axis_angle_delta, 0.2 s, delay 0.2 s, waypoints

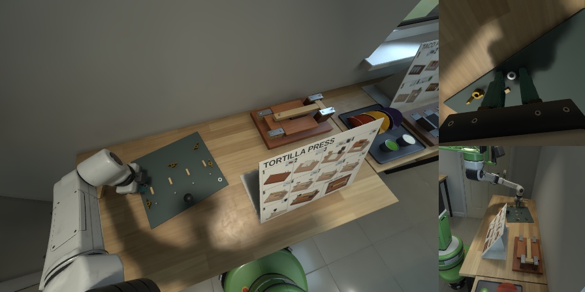R 713 430 25, 0 0 -100, 98 -20 0, 28. Base. Head -17 63. Camera 503 177 617, 43 -13 -89, -29 -96 0

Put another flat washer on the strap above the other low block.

position: 0.0 0.0 -0.5; gripper: 1.1
base: 0.0 0.0 0.0
head: 0.1 0.0
